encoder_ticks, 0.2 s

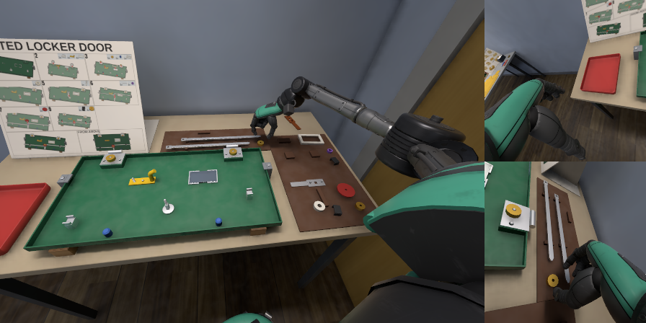R joints 65 59 -60 60 103 -58 -49, 593 -424 53, 0 0 -100, 79 61 0, 23, tips 15 20 124, 15 73 125, 7 43 74, -10 40 66, -21 39 59. L joints 70 106 -49 131 78 -73 51, 399 399 260, 1 -1 -100, -94 -34 -1, 96, tips 15 12 123, 21 -106 124, 4 -106 125, -13 -107 122, -28 -104 102. Torso joints 266. Base. Head -30 40. Camera 117 -42 498, 60 -38 -70, -49 -87 5
2790,2717,1362,2728,3214,1387,1486,23,15,20,124,15,73,125,7,43,74,-10,40,66,-21,39,59,2845,3251,1490,3537,2930,1221,2632,96,15,12,123,21,-106,124,4,-106,125,-13,-107,122,-28,-104,102,266,0,0,2048,1710,2499

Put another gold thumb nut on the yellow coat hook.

2798,2715,1332,2718,3236,1405,1473,23,15,20,124,15,73,125,7,43,74,-10,40,66,-21,39,59,2845,3251,1490,3537,2930,1221,2632,96,15,12,123,21,-106,124,4,-106,125,-13,-107,122,-28,-104,102,266,0,0,2048,1711,2498
